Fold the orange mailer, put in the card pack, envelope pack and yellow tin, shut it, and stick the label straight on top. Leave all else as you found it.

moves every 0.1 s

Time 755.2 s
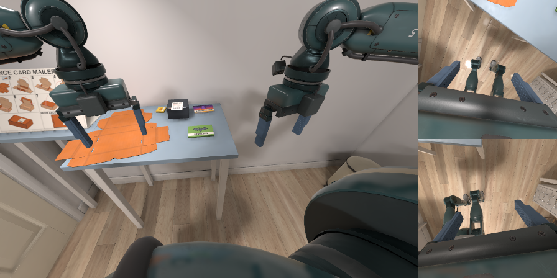C540 R542559317500600500592500539110e611512290 L444560318500600501592500538110e392515262 E478540

hold
R500498500 L500498500
R500492500e500492500 L500491500e500491500
R500483500e500483500 L500483500e500483500
R500476500e500477500 L500476500e500478500
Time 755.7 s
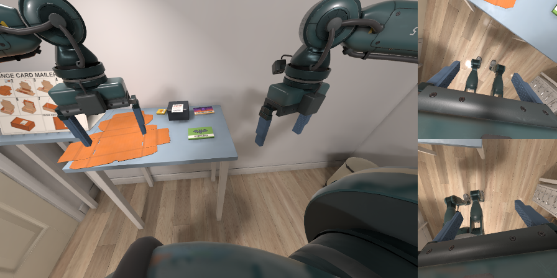C540 R542559317500600500592500539110e611513290 L443559318500600501592500538110e392516262 E478540

R500472500e499475499 L500473500e501476500
R500475500e500477499 L500475500e501477500
R500479500e500479500 L500479500e500479500
R500480500e500480500 L500480500e500480500
R500481500e500480500 L500481500e500480500
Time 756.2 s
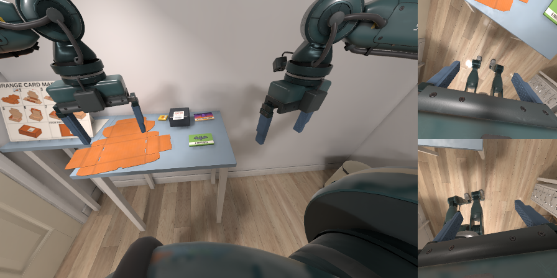C540 R542557317500600500592500539110e611512289 L443558318500600501592500538110e393515262 E478540

R500480500e500480500 L500480500e500480500
R500483500e500481501 L500483500e499481500
R500490500e501486501 L500490500e499485500
hold
hold
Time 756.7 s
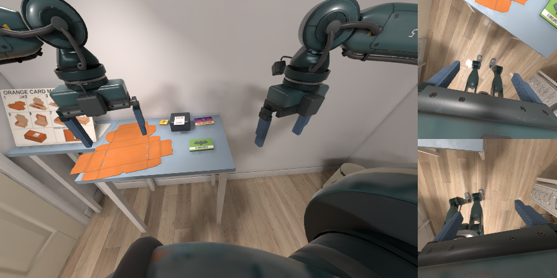C540 R542560317500600500592500539110e611512290 L443560318500600501592500538110e392515262 E478540

hold
hold
hold
B501501500
B505505499
B510510497
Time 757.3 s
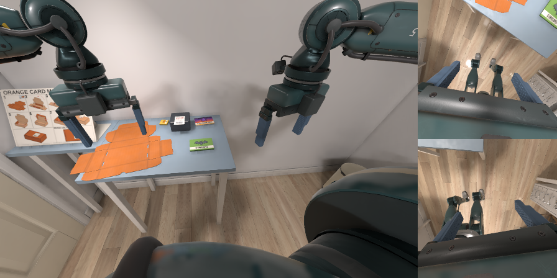C540 R542559317500600500592500539110e611512290 L443559318500600501592500538110e392514262 E478540

B516516495
B521521494
B525526493
B529529492
B532532491
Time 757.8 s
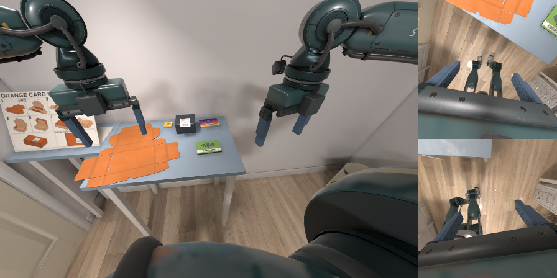C540 R542559317500600500592500539110e611512290 L443559318500600501592500538110e392514262 E478540

B535535491
B536536490
B537537490
B537537490
B537536490
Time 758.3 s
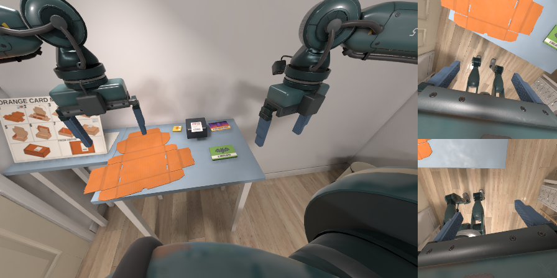C540 R542559317500600500592500539110e611512290 L443559318500600501592500538110e392514262 E478540

B535534490
B532532491
B528529492
B524524493
B520520494
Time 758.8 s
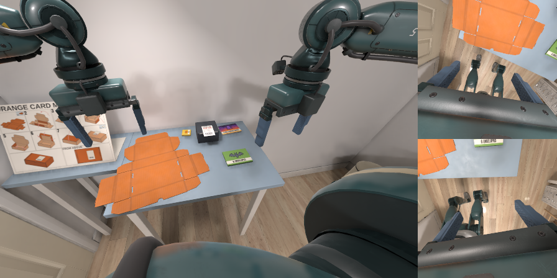C540 R542559317500600500592500539110e612512290 L444560318500600501592500538110e393514262 E478540

B516515496
B510510498
B504505499
hold
hold
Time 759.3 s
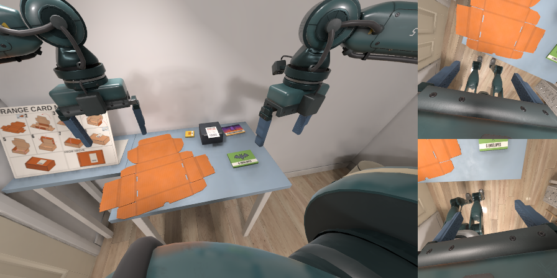C540 R542559317500600500592500539110e612512289 L444560318500600501592500538110e393514262 E478540

hold
hold
hold
hold
hold
E511509
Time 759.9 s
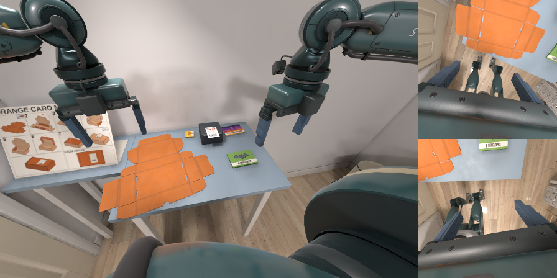C540 R542559317500600500592500539110e611512290 L443559318500600501592500538110e392514262 E478540

E530525
E546537
E544535
hold
hold
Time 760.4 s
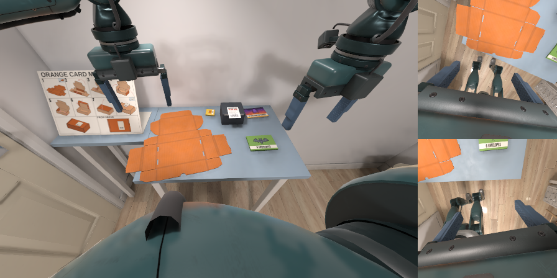C548 R557556309500600500598500522110e620509270 L460557327500600501598500521110e400512281 E488548

hold
hold
hold
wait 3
R501501500500501500500
R503502501500502501500
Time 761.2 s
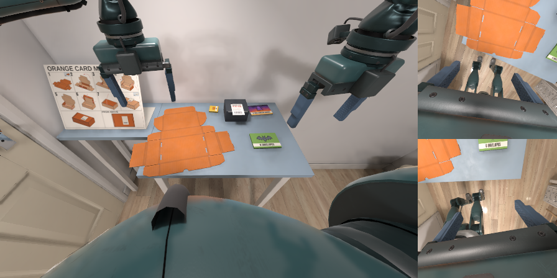C549 R558556309500600500598500519110e621509268 L461556328500600501598500520110e401511283 E489549

R505503502500504502500e505507496
R506504504501506503500e506509494
R507505504501507504500e507513493
R508507504501508505500e508517493
R508509505500508506500e509520494
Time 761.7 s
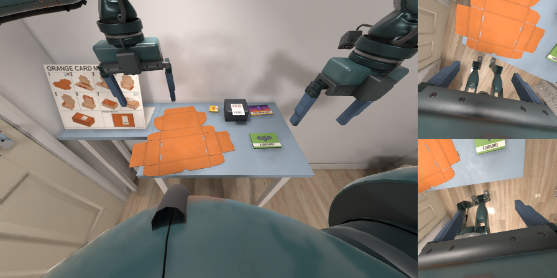C549 R562559311492600502599507508110e624515265 L461556328500600501598500520110e401511283 E489549

R507511506500509506500e509523495
R505514506500509507500e508527497
R502516507499509508500e507529499
R498517507499509508500e506532502
R494519507498508508500e504533505
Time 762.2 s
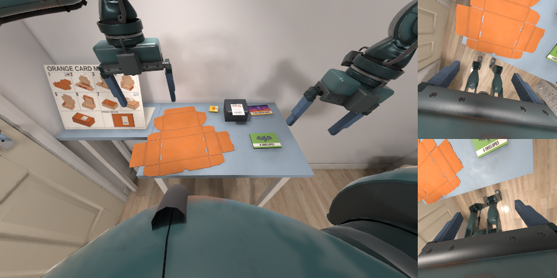C549 R563567314479598502597522491110e629530264 L461556328500600501598500520110e401511283 E489549

R489520508498506508500e501535509
R483520509498504508500e498535514 Le500501500
R478520508498503508500
R470520509498501507500e490534526
R465520507497499506500e486533530
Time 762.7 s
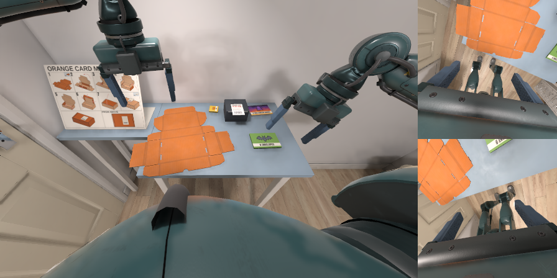C549 R554577318466594500593533484110e627548272 L461556328500600501598500520110e401511283 E489549

R463516507498497504500e484524532
R461514505499496502500e481518534
R459511503500495500500e478513536
R458510501501494499500e475507536
R460509500502493497500e475501535
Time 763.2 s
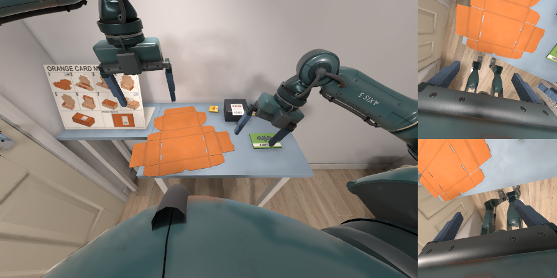C549 R531584321464593496593535492110e616557291 L461556328500600501598500520110e401511283 E489549

R462508498503493496500e471496535
R465506498505493494500e472491533
R469506497506493493500e472486530
R473506498506493492500e473484527
R478506498507494492500e474481523
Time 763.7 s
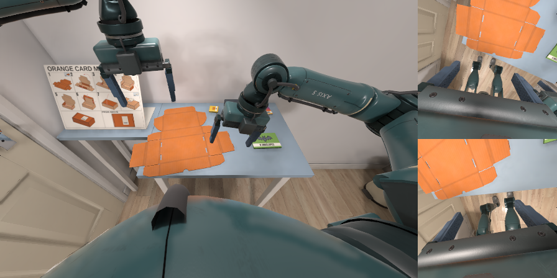C549 R515587320475597500597525506110e600552308 L461556328500600501598500520110e401511283 E489549

R482505499508494492500e474479520
R486504500508495492500e477479516
R489504502507496492500e477480514
R492503502507497493500e481481511
R495504502507497494500e485484507
